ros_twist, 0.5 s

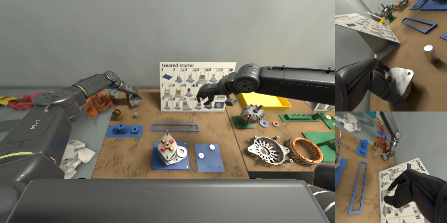R 450 -161 216, 0 0 -100, 58 82 0, 7, tips 12 26 104, 13 53 105, 6 37 62, -9 34 55, -18 33 50. L 610 219 45, 1 0 -100, -17 99 0, 50, tips 13 4 105, 12 -81 106, 6 -36 55, -8 -33 51, -18 -33 46. Base. Head 0 56. Camera 126 0 624, 56 0 -83, 0 -100 0

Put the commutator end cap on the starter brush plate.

right_twist: {linear: {x: -0.001, y: 0.000, z: 0.000}, angular: {x: 0.00, y: 0.00, z: 0.00}}
right_gripper: {position: 0.006}
right_thumb: {thumb_x: 0.000, thumb_y: 0.000, thumb_z: 0.000}
right_index: {index_x: 0.000, index_y: 0.000, index_z: 0.000}
right_middle: {middle_x: 0.000, middle_y: 0.000, middle_z: 0.000}
right_ring: {ring_x: 0.000, ring_y: 0.000, ring_z: 0.000}
right_little: {little_x: 0.000, little_y: 0.000, little_z: 0.000}
left_twist: {linear: {x: -0.120, y: -0.057, z: 0.166}, angular: {x: 0.00, y: 0.01, z: 0.07}}
left_gripper: {position: 0.035}
left_thumb: {thumb_x: 0.000, thumb_y: 0.000, thumb_z: 0.000}
left_index: {index_x: 0.000, index_y: 0.000, index_z: 0.000}
left_middle: {middle_x: 0.000, middle_y: -0.002, middle_z: -0.001}
left_ring: {ring_x: 0.000, ring_y: -0.002, ring_z: -0.003}
left_little: {little_x: -0.001, little_y: -0.002, little_z: -0.003}
cmd_vel: {linear: {x: 0.000, y: 0.000}, angular: {z: 0.000}}
head: {pan: 0.00, tilt: 0.00}
